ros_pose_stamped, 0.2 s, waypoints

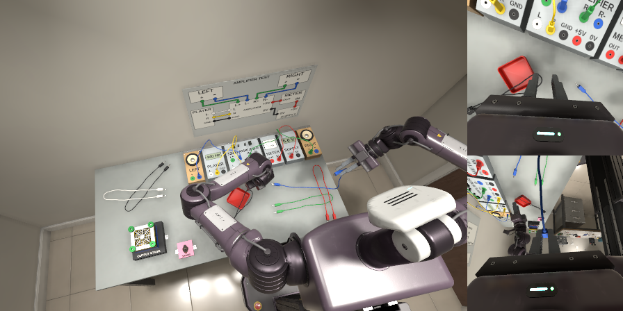R 356 -164 1147, -18 72 -67, -95 -30 -7, 11. L 463 140 903, 26 9 -96, 31 -95 -1, 27. Base. Camera 42 317 2067, 44 -9 -89, -19 -98 0
right_pose: {position: {x: 0.3561, y: -0.1638, z: 1.1473}, orientation: {x: -0.746, y: 0.529, z: 0.307, w: 0.263}}
right_gripper: {position: 0.0108}
left_pose: {position: {x: 0.4632, y: 0.1401, z: 0.9026}, orientation: {x: -0.978, y: -0.154, z: -0.136, w: 0.026}}
left_gripper: {position: 0.0268}
base: {forward: 0.0000, left: 0.0000, turn_left: 0.000}

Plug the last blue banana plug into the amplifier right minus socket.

right_pose: {position: {x: 0.3451, y: -0.1955, z: 1.1186}, orientation: {x: -0.746, y: 0.530, z: 0.307, w: 0.261}}
right_gripper: {position: 0.0000}
left_pose: {position: {x: 0.4632, y: 0.1069, z: 0.8990}, orientation: {x: -0.990, y: 0.040, z: -0.116, w: 0.066}}
base: {forward: 0.0000, left: 0.0001, turn_left: 0.000}
